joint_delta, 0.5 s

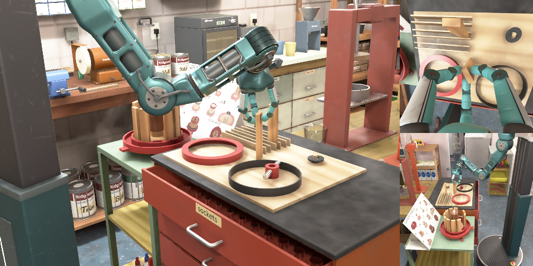R joints 49 24 97 58 -109 106, 454 -240 135, 24 8 -97, -63 -75 -22, 21, tips 0 -19 152, 16 9 152, -17 10 152. Torso joints 834. Base. Camera -541 -871 481, 73 61 -32, 63 -77 -4

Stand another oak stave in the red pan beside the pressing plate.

R500500500500500500494t500501500i500500500m507496501
